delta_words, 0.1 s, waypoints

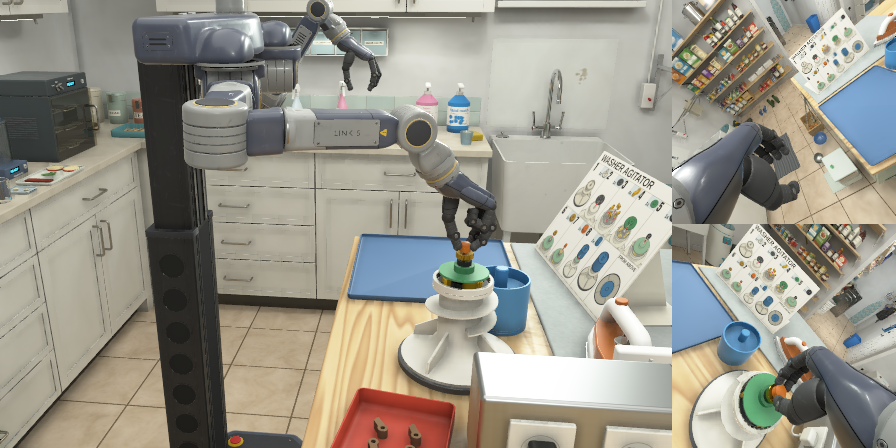R 223 395 1006, 0 100 0, 97 0 25, 11, tips 14 34 124, 24 60 125, 5 60 125, -10 43 56, -22 42 51. L 68 228 1782, 0 100 0, -99 0 11, 40, tips 15 -19 124, 21 -74 125, 4 -75 125, -12 -75 122, -27 -77 109. Base. Camera 635, 0 34 94, 100 0 0

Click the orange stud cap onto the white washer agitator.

R left 1 down 9 away 1 tipaway 0 close 11t503521492i498489496m500489495r500500500l501498501 L right 1 down 1 tipaway 0 close 1t500500500i500501500m500499500r500499500l500500500 B500500500
